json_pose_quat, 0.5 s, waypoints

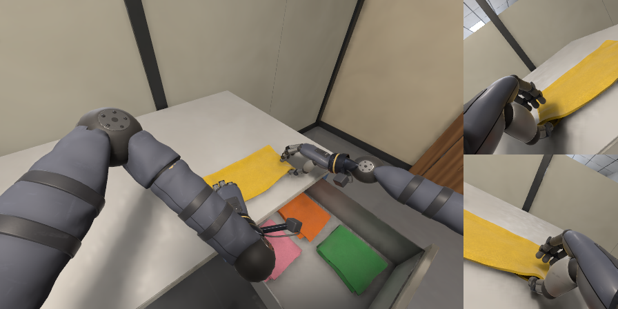R 567 -239 834, 31 49 -82, 74 42 53, 34, tips 15 22 124, 21 71 125, 4 72 125, -12 72 122, -28 74 109. L 443 -29 835, 53 9 -84, -81 -24 -53, 35, tips 15 -22 124, 21 -71 125, 4 -71 125, -13 -72 122, -28 -74 109. Base. Head -5 42. Camera 133 -8 1290, 74 -6 -67, -9 -100 0
{"right": {"position": [0.567, -0.239, 0.834], "rotation": [0.021, 0.446, 0.842, 0.303], "gripper": 0.034, "thumb": [0.015, 0.022, 0.124], "index": [0.021, 0.071, 0.125], "middle": [0.004, 0.072, 0.125], "ring": [-0.012, 0.072, 0.122], "little": [-0.028, 0.074, 0.109]}, "left": {"position": [0.443, -0.029, 0.835], "rotation": [0.204, -0.762, 0.584, -0.191], "gripper": 0.035, "thumb": [0.015, -0.022, 0.124], "index": [0.021, -0.071, 0.125], "middle": [0.004, -0.071, 0.125], "ring": [-0.013, -0.072, 0.122], "little": [-0.028, -0.074, 0.109]}, "base": [0.000, 0.000, 0.000], "head": [-0.087, 0.733]}

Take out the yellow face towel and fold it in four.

{"right": {"position": [0.560, -0.243, 0.874], "rotation": [0.007, 0.449, 0.848, 0.283], "gripper": 0.042, "thumb": [0.015, 0.018, 0.124], "index": [0.021, 0.075, 0.125], "middle": [0.004, 0.075, 0.125], "ring": [-0.012, 0.076, 0.122], "little": [-0.028, 0.077, 0.109]}, "left": {"position": [0.436, -0.036, 0.874], "rotation": [0.174, -0.714, 0.651, -0.190], "gripper": 0.042, "thumb": [0.015, -0.018, 0.124], "index": [0.021, -0.075, 0.125], "middle": [0.004, -0.075, 0.125], "ring": [-0.013, -0.075, 0.122], "little": [-0.028, -0.078, 0.109]}, "base": [0.000, 0.000, 0.001], "head": [-0.088, 0.731]}
